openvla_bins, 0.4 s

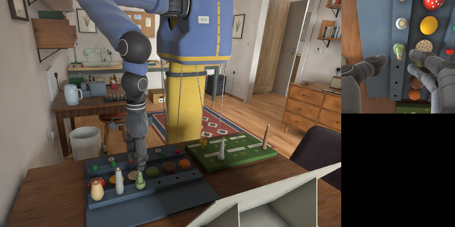R -108 155 687, -2 93 37, -38 -35 86, 39, tips 0 -32 177, 15 30 178, -15 30 178. Base. Camera 1293, 3 -93 -36

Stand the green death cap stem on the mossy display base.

129 159 140 128 128 128 36 128 133 128 128 122 128 128 122 128 128 128 128
